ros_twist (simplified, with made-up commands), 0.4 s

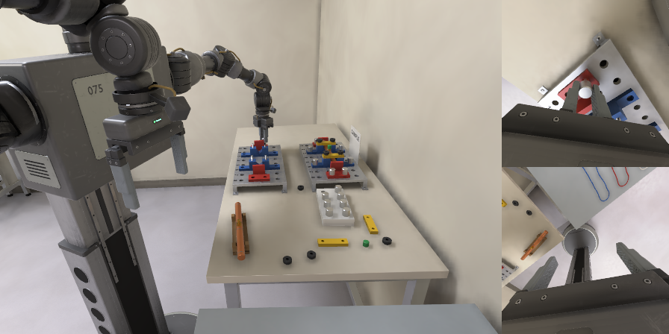R 352 -159 390, 0 0 -100, 0 -100 0, 110. L 115 821 86, 0 0 -100, 86 -51 0, 23. Camera 680 -471 611, -40 81 -43, 90 42 -6

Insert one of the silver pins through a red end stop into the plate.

right_twist: {linear: {x: 0.000, y: 0.000, z: 0.000}, angular: {x: 0.00, y: 0.00, z: 0.00}}
right_gripper: {position: 0.110}
left_twist: {linear: {x: 0.000, y: 0.001, z: -0.025}, angular: {x: 0.00, y: 0.00, z: 0.00}}
left_gripper: {position: 0.000}
